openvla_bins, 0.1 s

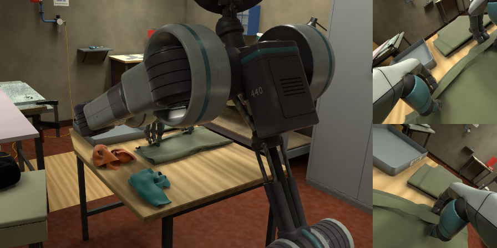R 3 30 1920, -3 95 31, -56 -27 78, 34, tips 21 32 153, 30 85 154, 6 87 154. L -152 84 1751, -3 95 32, 56 28 -78, 30, tips 22 -33 153, 30 -84 154, 6 -84 154. Base. Camera 1372, 3 -95 -31

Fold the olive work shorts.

128 128 128 128 128 128 42 128 133 127 128 124 127 128 126 128 128 128 128 128 128 128 46 128 125 127 128 130 128 128 130 128 128 128 128
